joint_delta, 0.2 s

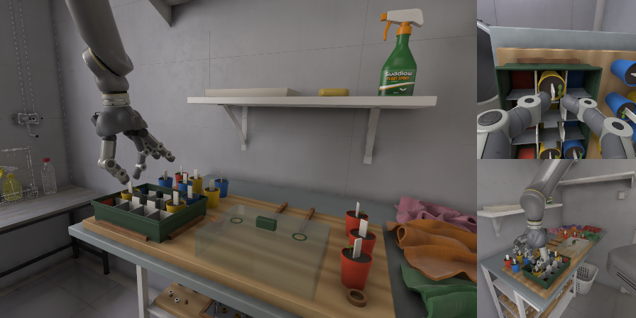R joints -39 23 22 120 -31 39 29, 327 405 126, 11 7 -99, 79 59 13, 13, tips 0 -19 176, 30 123 158, 0 17 178, -30 122 159. Torso joints 751. Base. Camera 326 -269 294, 42 89 -19, 91 -42 3

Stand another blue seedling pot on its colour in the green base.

R534515508438503554417501t500501500i500502499m500500500r500503498 B500500500
